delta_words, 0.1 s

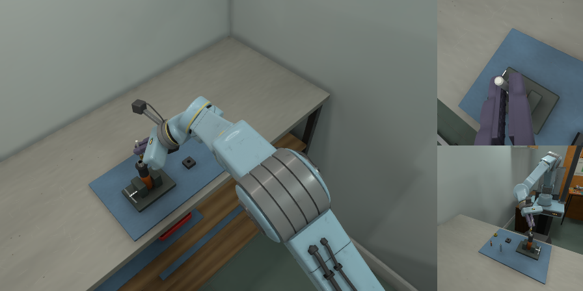R -203 630 509, -81 58 8, 10 0 100, 5. Base. Camera 825, -1 78 63, 100 2 0

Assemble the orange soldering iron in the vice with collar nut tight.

R left 6 down 6 near 2 close 5 B500500500
